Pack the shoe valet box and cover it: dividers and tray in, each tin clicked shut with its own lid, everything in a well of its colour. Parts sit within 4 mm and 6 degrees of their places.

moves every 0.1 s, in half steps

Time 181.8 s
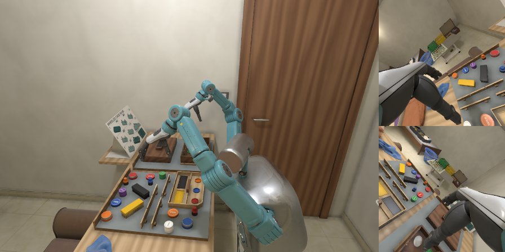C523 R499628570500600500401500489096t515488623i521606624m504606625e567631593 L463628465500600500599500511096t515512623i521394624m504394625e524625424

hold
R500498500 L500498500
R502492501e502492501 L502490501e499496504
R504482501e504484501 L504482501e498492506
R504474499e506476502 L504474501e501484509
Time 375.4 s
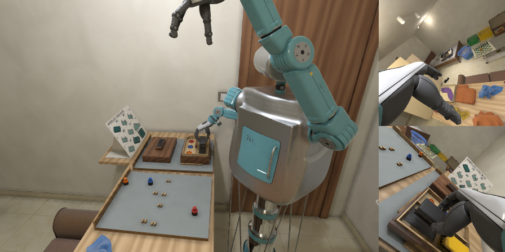C523 R518673596500600499400500509035t515521624i523571625m507571625e605623563 L502507416483598489582520553096t515512623i521394624m504394625e575521428

hold
R498500499
hold
hold
R498500499
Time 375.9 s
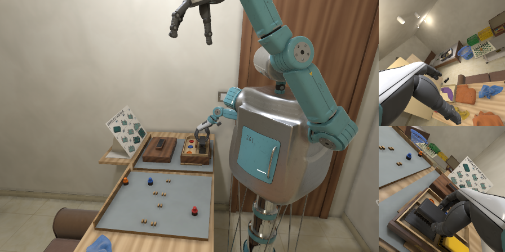C523 R518673596500600499400500509035t515521624i523571625m507571625e605623563 L502507416483598489582520554096t515512623i521394624m504394625e575521428

hold
hold
hold
R499530502498498493500
R497558501499498485500
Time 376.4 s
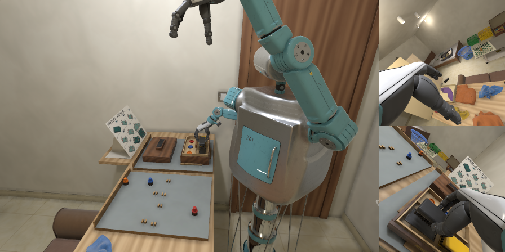C523 R518676596502600499400502508035t515521624i523571625m507571625e604624563 L502507416483598490582520554096t515512623i521394624m504394625e575521428

R495560502500498481500
R497548501502500482500
R500532500502500488500
R498516499
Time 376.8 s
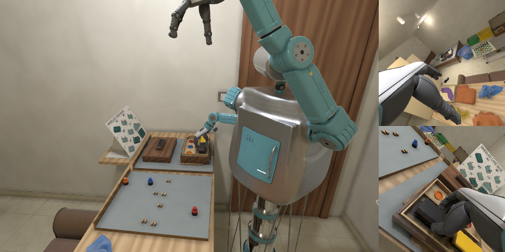C523 R517686596514599499401514508035t515521624i523571625m507571625e599627566 L502507416483598489582520553096t515512623i521394624m504394625e575521428

R493508495
R488504492501500503500
R494504492498500512500
R505506498495500521500
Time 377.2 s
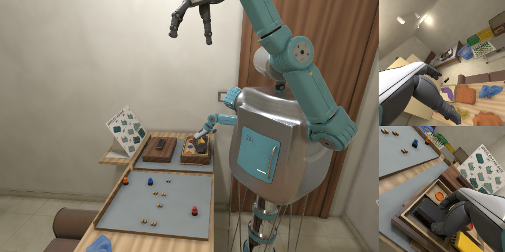C523 R516688595511599499401511508035t515521624i523571625m507571625e598628565 L502507416483598489582520553096t515512623i521394624m504394625e575521428

R511508504495500521500
R511506506497500514500
R507502505500500506500
hold
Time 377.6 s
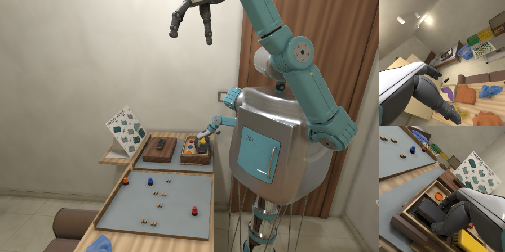C523 R517689596500600497400500508035t515521624i523571625m507571625e601628561 L502507416483598489582520554096t515512623i521394624m504394625e575521428

R500500500
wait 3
Rt501510498i500496499m499495499
R500498500t501500500i500499500m500499500
R500496500t500499500i500501500m500501500
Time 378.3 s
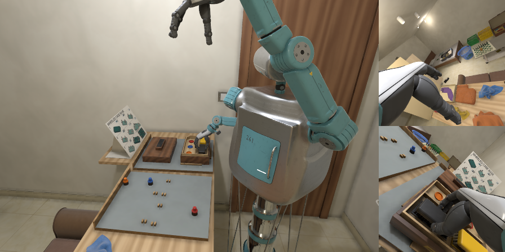C523 R517689596500600497400500508036t515520624i524571625m506571626e601628561 L502507416483598489582520554096t515512623i521394624m504394625e575521428

R500496500t500499500i500502500m500502500
R500494500t500499500i500503500m500503500
R499488497t500498500i500503500m500503500
R491472490500498500500t500497500
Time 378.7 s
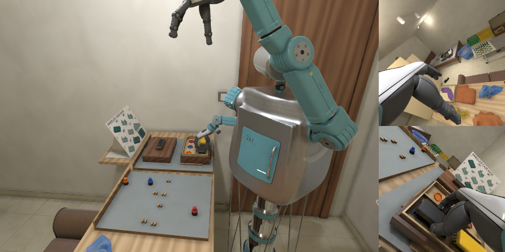C523 R517687595500600497400500508041t516518624i524574625m506574626e602628561 L502507416483598489582520554096t515512623i521394624m504394625e575521428

R477462480
R454472456500494500500t499500500i500501500m500501500
R436492435500492500500t500501500
R427508422500490500500
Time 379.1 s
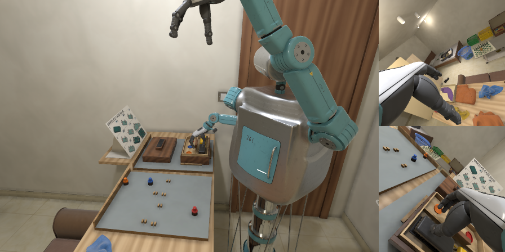C523 R509682587500600497400500504044t515517624i524576626m506576626e599629563 L502507416483598489582520554096t515512623i521394624m504394625e575521428

R429516418500490500500e453548488
R436522416500490500500
R438526415500490500500
R443526413500490500500e458524500
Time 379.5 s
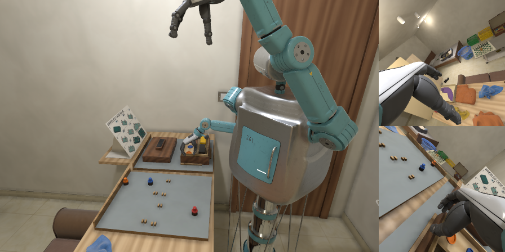C523 R494686569501600497400501496043t515517624i524576626m506576626e588639560 L502507416483598489582520554096t515512623i521394624m504394625e575521428

R447526408501490503500e461508522
R455524404501488503500e460500531
R462522402500488500500e454504524
R469520398500488500500e456520498
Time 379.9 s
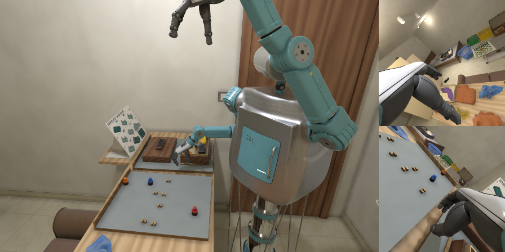C523 R484692549500600498401500488043t515517624i524576626m506576626e579641565 L502507416483598489582520553096t515512623i521394624m504394625e575521428

R476518397500488500500
R484514393500488500500e466530469
R492510394500488500500e468522476
R502506395499488502500e476522471
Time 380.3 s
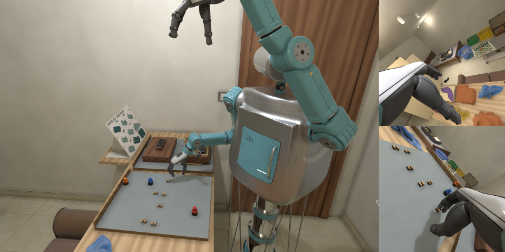C523 R481695526501600499402500480043t515517624i524576626m506576626e571647559 L502507416483598489582520554096t515512623i521394624m504394625e575521428

R509502393499488502500e475518474
R518498392500488500500e478518473
R523496396500488500500e476514477
R531494397498488499500e482514473
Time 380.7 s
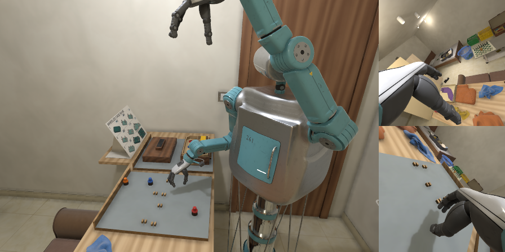C523 R484695504500600500404500471043t515517624i524576626m506576626e567651553 L502507416483598489582520554096t515512623i521394624m504394625e575521428

R537490399498488499500e479514474
R543488401500490500500e474512476
R546488404500490500500e474512476
R551486408500490500500e473512474
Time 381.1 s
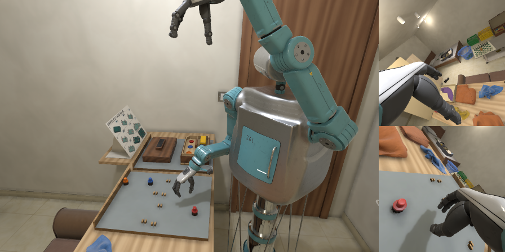C523 R493693482500600500407500464043t515517624i524576626m506576626e562653547 L502507416483598489582520554096t515512623i521394624m504394625e575521428

R554486411500490500500e472510471
R550488424500492500500e476508473
R539492442499494497500e479506476 Le498502499
R524496468499496497500e486504487
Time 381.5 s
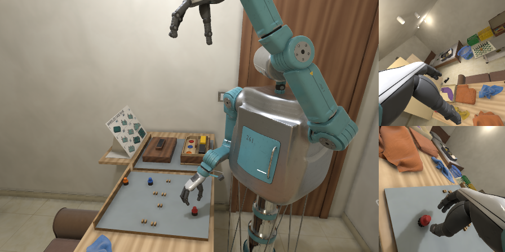C523 R503690466500600500409500459043t515517624i524576626m506576626e557655541 L502507416483598489582520554096t515512623i521394624m504394625e575521428

hold
hold
hold
hold
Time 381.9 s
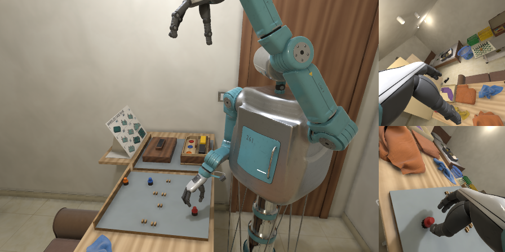C523 R504690465500600500409500458043t515517624i524576626m506576626e556656541 L502507416483598489582520553096t515512623i521394624m504394625e575521428

hold
R500504500t500505500i500495500m500494500
R499506502
R501508503t500505500i500495500m500494500
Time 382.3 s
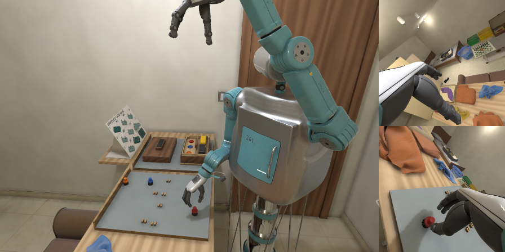C523 R504691465500600500409500458035t515521624i524572626m506571626e556656541 L502507416483598489582520553096t515512623i521394624m504394625e575521428

R502512501t500504500i500494500m500494500
R500524500t500504500i500495500m500494500
R500538500502500501500t500504500i500494500m500494500
R499538502t500505500i500494500m500494500
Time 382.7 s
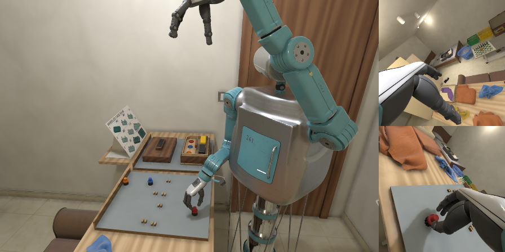C523 R504697465500600501409500458024t516525625i524565626m506564626e557655542 L502507416483598489582520554096t515512623i521394624m504394625e575521428

R502530501t500505500i500494500m500494500
R500516500t500505500i500494500m500494500
Rt499505500i500494500m500494500
Rt499505500i500494500m500494500
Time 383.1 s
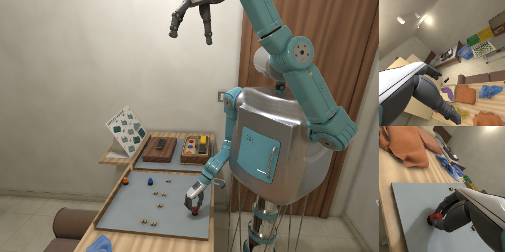C523 R504700465500600501409500458013t515530625i524559626m506558626e557655542 L502507416483598489582520554096t515512623i521394624m504394625e575521428

Rt499500500i500494500m500494500
Rt500503499i500498499m500498499
Rt501508497i499497498m500497497
Rt501510497
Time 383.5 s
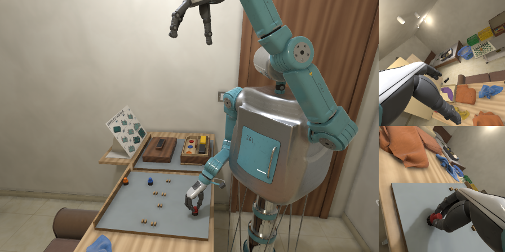C523 R504699465500600500409500458011t515531624i524557625m507556626e557655542 L502507416483598489582520554096t515512623i521394624m504394625e575521428

Rt501510498i499497499m500496498
Ri499496499
hold
Ri499495499m499495498
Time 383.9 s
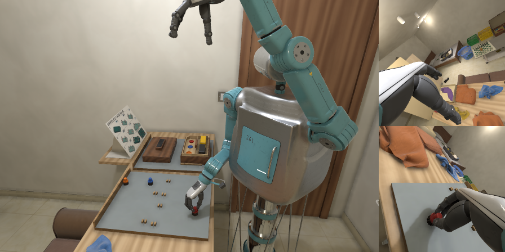C523 R504699465500600501409500458010t515532625i524557626m507556626e557655542 L502507416483598489582520554096t515512623i521394624m504394625e575521428

R500494500
R500488500
R500480500
R497476503
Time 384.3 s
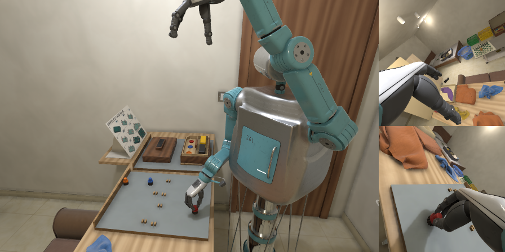C523 R504696465500600500409500458010t515532625i524557626m506556626e557655542 L502507416483598489582520554096t515512623i521394624m504394625e575521428

R484482522500508500500
R467490546500518500500
R455496569500528500500
R446494583500534500500e500490532
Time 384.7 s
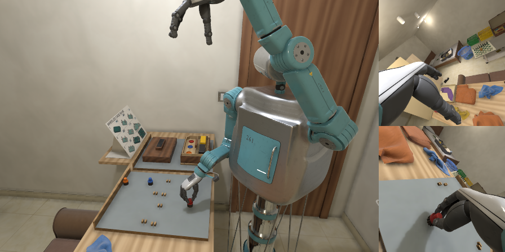C523 R497694476500600500404500472010t515532625i524557626m506556626e557654545 L502507416483598490582520553096t515512623i521394624m504394625e575521428

R446494589500536500500e498490531
R446494589502536501500e501490528
R452494591502536501500e503492522 Le503498503
R453492592502538501500e504492520
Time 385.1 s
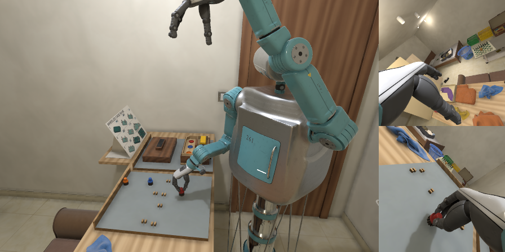C523 R485693496500600500400500499010t515532625i524557626m506556626e557652551 L502507416483598490582520554096t515512623i521394624m504394625e574521427

R459490594500538500500 Le507496505
R462490593500538500500
R466490592502536501500
R471490591502536501500
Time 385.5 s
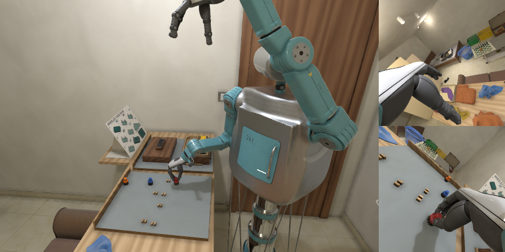C523 R478691516501600500403500526010t515532625i524557626m506556626e558651555 L502507416483598490582520553096t515512623i521394624m504394625e575521428

R473488590502538501500
R477486591502538501500
R481486593502536501500e497494514
R485484592500536500500e497494516
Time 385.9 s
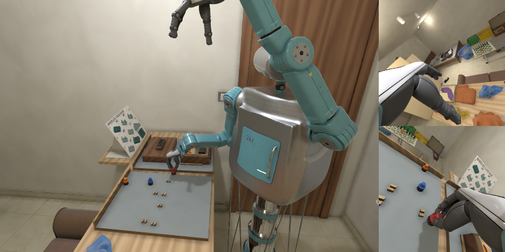C523 R473688535500600500414500551010t515532625i524557626m506556626e558650557 L502507416483598489582520554096t515512623i521394624m504394625e575521428

R490484592500538500500e496494511
R493482593502538501500
R495482594502536501500
R500480593502536501500
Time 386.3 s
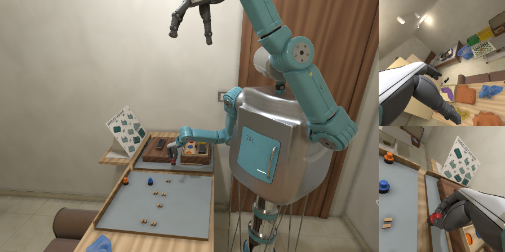C523 R472684555500600500431500573010t515532625i524557626m506556626e558649559 L502507416483598490582520554096t515512623i521394624m504394625e575521428

R504480592501536498500
R508480592501538498500
R512478593502538501500i499495498m500497499
R514478594502536501500e494492517
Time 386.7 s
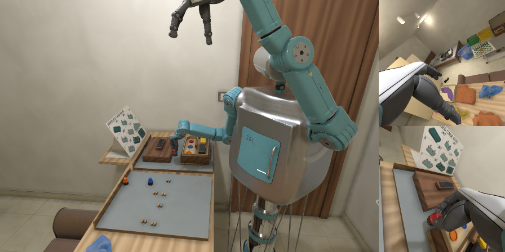C523 R474679575501600500454500589010t515532625i524557626m506556626e556648561 L502507416483598490582520554096t515512623i521394624m504394625e575521428

R519482593502536501500e493490519
R523490593500538500500t501507498
R529494595501538498500t501506499m500497499
R531498593503536499500t501507498
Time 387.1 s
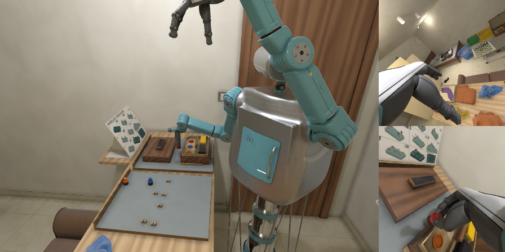C523 R479677595501600499480501598010t515531625i524557626m506556626e555646564 L502507416483598490582520553096t515512623i521394624m504394625e575521428

R533500594503536499500
R538500593500536500500
R541498595500536500500t501508498e495486521
R546500594502538501500e496484524
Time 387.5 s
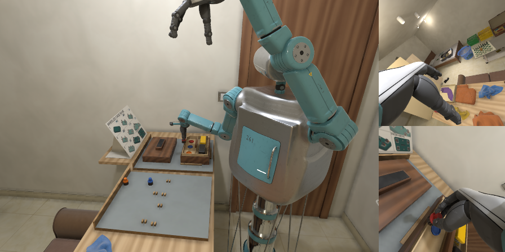C523 R487677616501600499507501600010t516531625i524557626m507556626e554644567 L502507416483598490582520553096t515512623i521394624m504394625e575521428

R550500594503538499500
R552500590503534499500
R545498577502528501500
R535498559500522500500
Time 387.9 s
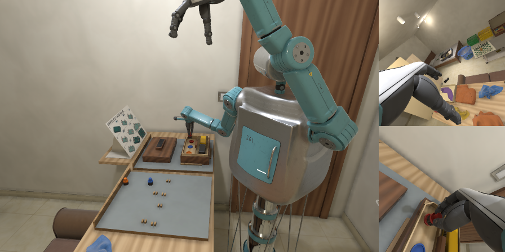C523 R497677633501600499530501595010t516531625i524557626m507556626e552641571 L502507416483598490582520553096t515512623i521394624m504394625e575521428

R521500532500514500500
Rt500506499i499496499
hold
hold
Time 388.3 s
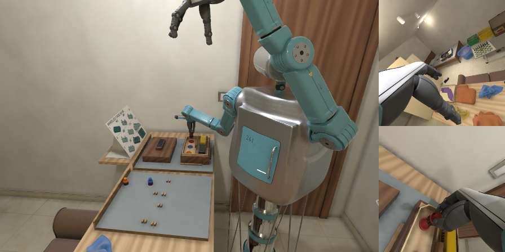C523 R499677636501600499534501594010t515531625i524557626m507556626e551640573 L502507416483598490582520554096t515512623i521394624m504394625e575521428

Rt501507498
R500504500
R502520501495500509500
R502538501490500518500
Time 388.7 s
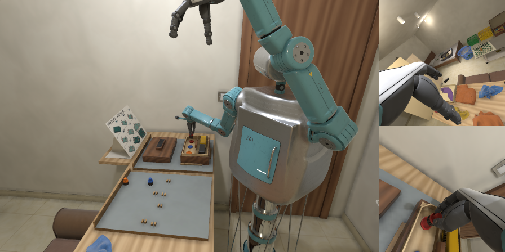C523 R499680636496600497534504594010t516531625i524557626m507556626e551640572 L502507416483598489582520554096t515512623i521394624m504394625e575521428

R504538499489500519500
R506528502490500516500
R505518504494500511500
R504514501
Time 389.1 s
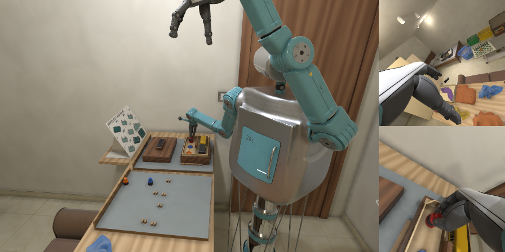C523 R500686636486599491533513593010t516531625i524557626m507556626e553642569 L502507416483598489582520553096t515512623i521394624m504394625e575521428

R508510503
R511506506503500497500
R504504501506500487500
R493504495510500478500
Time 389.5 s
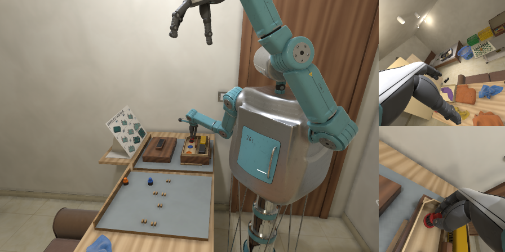C523 R501687636492599494534509594010t516531625i524557626m507556626e554643569 L502507416483598489582520554096t515512623i521394624m504394625e575521428

R487504495510500478500
R489506496508500484500
hold
R499502497
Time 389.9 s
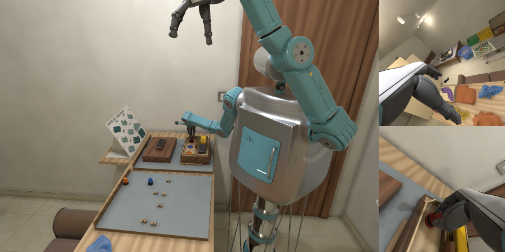C523 R499688636502600499534501594010t516531625i524557626m507556626e550642570 L502507416483598490582520554096t515512623i521394624m504394625e575521428

Rt500508498i499495498
hold
Rt500505499i499497499m500499499
Rt500502500i500499500m500499500
R500500500t500499500i500501500m500501500
R500498500t500499500i500501500m500501500
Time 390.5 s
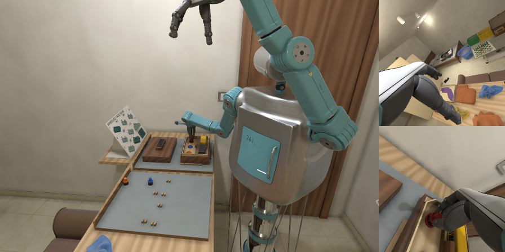C523 R499687636502600498534501594012t515530625i524558626m507556626e550642570 L502507416483598489582520554096t515512623i521394624m504394625e575521428

R500496500501500498500t500498500i500502500m500502500
R499494502t500498500i500503500m500503500
R499488502t500495500i500507500m500507500
R500478500t500491499i499511499m500513499
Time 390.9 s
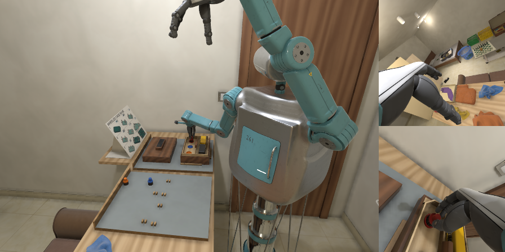C523 R499686636503600499534500594020t515527625i524563626m507561626e550642570 L502507416483598489582520554096t515512623i521394624m504394625e575521428

R500466500t500494499m500511499
R500460500t500498500
R500462500t500501500i500502500m500502500
R500478500
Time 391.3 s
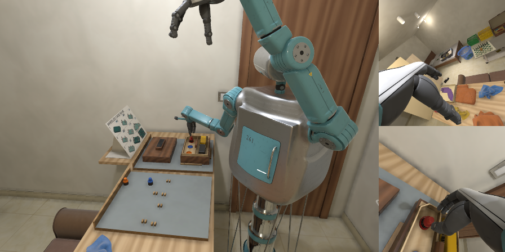C523 R499678636502600499534500594032t515523624i523570625m507570625e550640572 L502507416483598489582520554096t515512623i521394624m504394625e575521428

R500492500
hold
hold
B500500501
B500500507
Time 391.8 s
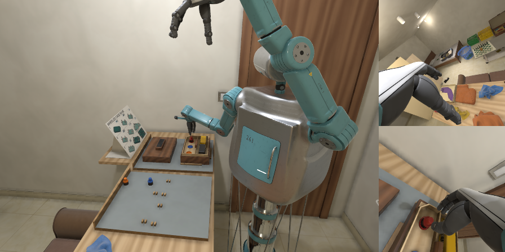C523 R499678636503600499534500594032t515523624i524570625m507570625e550640572 L503507416483598489582520554096t515512623i521394624m504394625e575521428

B500500519
B501500533
B501500545
B501499556
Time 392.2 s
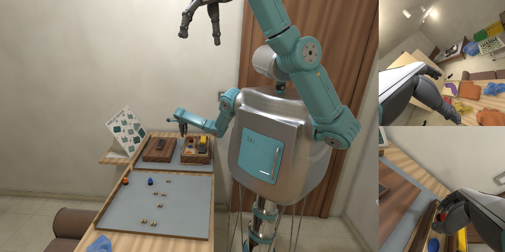C523 R482678624503600499523500597032t515523624i524570625m507570625e541640567 L510507406484598488575520562096t515512623i521394624m504394625e580521426

B501499564
B501499570
R500500500 B501500573
B501500574
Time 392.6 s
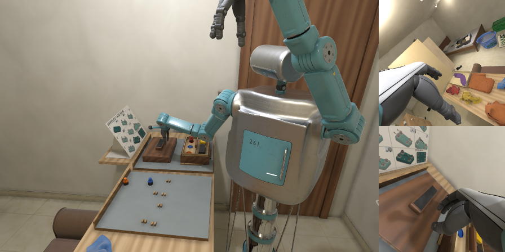C523 R452678597503600500502500600032t515523624i524570625m507570625e523640555 L526507389487598485560520577096t515512623i521394624m504394625e590521424

B501499572
B501499567
B501500560
B501500551
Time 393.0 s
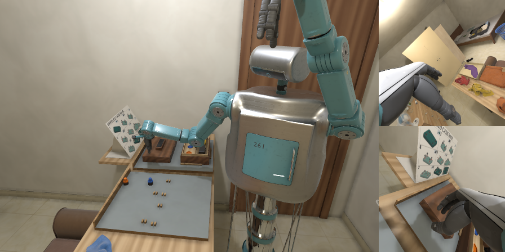C523 R431678566503600500482500598032t515523624i524570625m507570625e508640538 L545507378490598482544520588096t515512623i521394624m504394625e601521425

B500500540
B500500527
B500500514
hold
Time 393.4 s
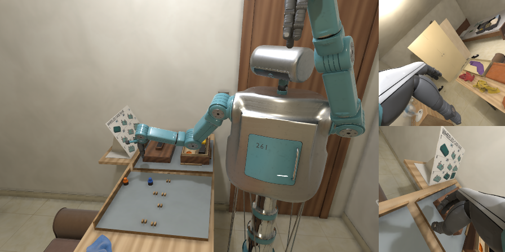C523 R425678554503600501475500597032t515523624i524570625m507570625e503640530 L552507375492598482537520591096t515512623i521394624m504394625e606521426

hold
hold
hold
R499504497
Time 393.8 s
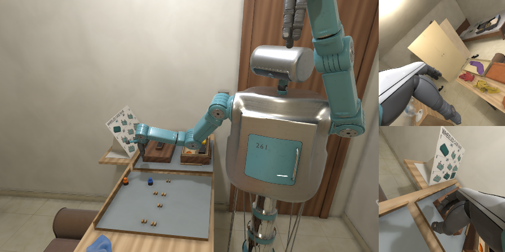C523 R425678555503600500475500597032t515523624i524570625m507570625e503640530 L552507375492598482538520590096t515512623i521394624m504394625e606521426

R493520489500504500500
R484540478500506500500
R476556464499510502500
R470564453499514502500
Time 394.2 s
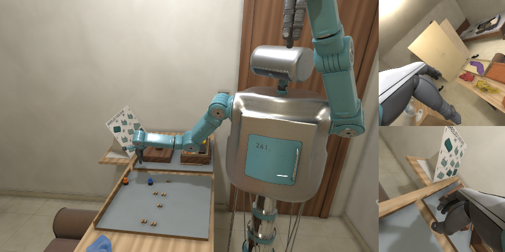C523 R422687549502600500481501598032t515523624i524570625m507570625e500641526 L552507375492598482538520590096t515512623i521394624m504394625e606521426

R463556443501518503500
R459538435501518503500
R456504432499520502500
R456472432499520502500
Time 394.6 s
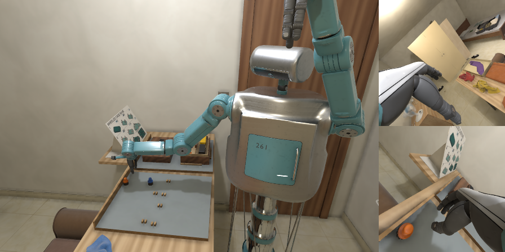C523 R413692535501600500495500600032t515523624i524570625m507570625e488639513 L552507375492598482538520590096t515512623i521394624m504394625e606521426

R460448438499518502500
R468438447499516502500
R473442457500512500500
R479452469500510500500
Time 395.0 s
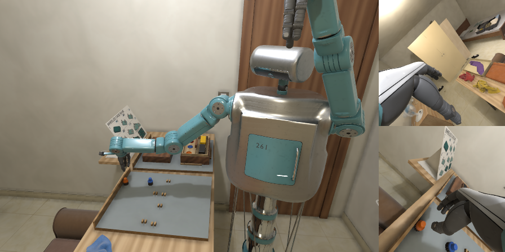C523 R406680525500600500506500600032t515523624i524570625m507570625e478632505 L552507375492598482537520590096t515512623i521394624m504394625e606521426

R489472483
hold
hold
hold
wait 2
